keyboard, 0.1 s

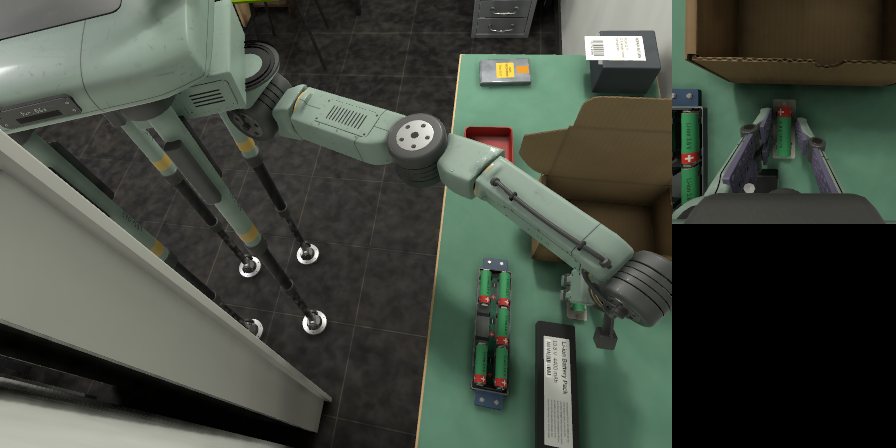R 301 783 273, 7 94 34, 98 0 -21, 30. Base. Camera 813, -14 86 49, 99 17 0

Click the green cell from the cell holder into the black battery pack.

> x30
